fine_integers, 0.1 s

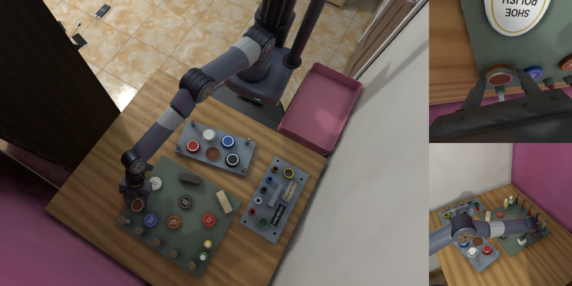R 830 -157 33, 55 14 -83, -26 97 -1, 66. Base. Camera 824 168 1116, -31 -14 -94, -44 90 1
83049,-15656,3271,-3349,25224,962,6631,0,0,0

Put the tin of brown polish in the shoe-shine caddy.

83051,-15705,3272,-3344,25226,960,2631,-14,-6,-3
